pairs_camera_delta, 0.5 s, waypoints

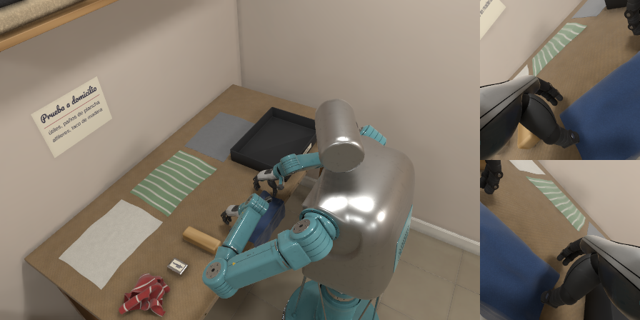R 112 134 1561, 5 73 68, -84 -34 43, 67, tips 15 6 124, 21 88 125, 4 88 125. L -11 259 1437, 6 73 68, 83 34 -44, 67, tips 15 -6 124, 22 -88 125, 4 -88 125. Base. Camera 2006, -6 -73 -68

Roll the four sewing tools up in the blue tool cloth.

R: position x=+5 y=+15 z=+12 grip=+7 thumb thumb_x=+0 thumb_y=-3 thumb_z=+0 index index_x=+0 index_y=+3 index_z=+0 middle middle_x=+0 middle_y=+3 middle_z=+0 | L: position x=+6 y=+16 z=+10 rotation rx=+0.1 ry=+0.0 rz=-0.1 grip=+7 thumb thumb_x=+0 thumb_y=+3 thumb_z=+0 index index_x=+0 index_y=-4 index_z=+0 middle middle_x=+0 middle_y=-4 middle_z=+0 | base forward=+0 left=+0 turn_left=+0.0
